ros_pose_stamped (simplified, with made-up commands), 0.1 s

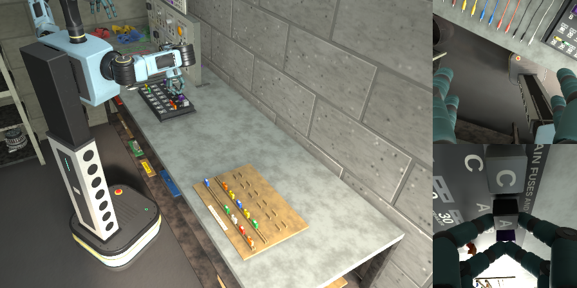R 451 -157 918, -16 -40 -90, 90 -43 3, 19, tips 17 -17 129, 19 19 130, -19 5 126, -19 -5 126. L 399 272 1261, 0 0 -100, 0 -100 0, 112, tips 19 66 131, 19 -66 131, -19 -66 131, -19 66 131. Base. Camera -718 -1222 1828, 64 45 -63, 58 -82 1
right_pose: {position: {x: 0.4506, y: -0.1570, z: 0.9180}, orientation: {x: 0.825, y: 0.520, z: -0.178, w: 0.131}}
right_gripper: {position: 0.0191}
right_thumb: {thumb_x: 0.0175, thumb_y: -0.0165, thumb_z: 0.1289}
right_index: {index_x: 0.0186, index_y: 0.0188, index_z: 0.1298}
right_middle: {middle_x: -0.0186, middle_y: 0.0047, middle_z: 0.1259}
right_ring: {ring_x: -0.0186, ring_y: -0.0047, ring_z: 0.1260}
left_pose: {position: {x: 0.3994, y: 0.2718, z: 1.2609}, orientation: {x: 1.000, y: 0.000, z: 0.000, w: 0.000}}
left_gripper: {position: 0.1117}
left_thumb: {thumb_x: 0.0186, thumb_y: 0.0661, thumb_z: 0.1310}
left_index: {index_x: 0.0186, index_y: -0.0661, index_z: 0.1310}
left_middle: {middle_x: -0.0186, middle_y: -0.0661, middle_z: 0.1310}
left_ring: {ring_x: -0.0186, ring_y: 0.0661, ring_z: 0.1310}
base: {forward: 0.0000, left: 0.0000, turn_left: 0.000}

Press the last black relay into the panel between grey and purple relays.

right_pose: {position: {x: 0.4520, y: -0.1566, z: 0.9203}, orientation: {x: 0.823, y: 0.521, z: -0.185, w: 0.130}}
right_gripper: {position: 0.0043}
right_thumb: {thumb_x: 0.0181, thumb_y: 0.0131, thumb_z: 0.1123}
right_index: {index_x: 0.0186, index_y: -0.0256, index_z: 0.0988}
right_middle: {middle_x: -0.0186, middle_y: -0.0242, middle_z: 0.1025}
right_ring: {ring_x: -0.0186, ring_y: 0.0246, ring_z: 0.1021}
left_pose: {position: {x: 0.4020, y: 0.2715, z: 1.2608}, orientation: {x: 1.000, y: 0.000, z: -0.001, w: -0.001}}
base: {forward: 0.0001, left: 0.0000, turn_left: 0.000}
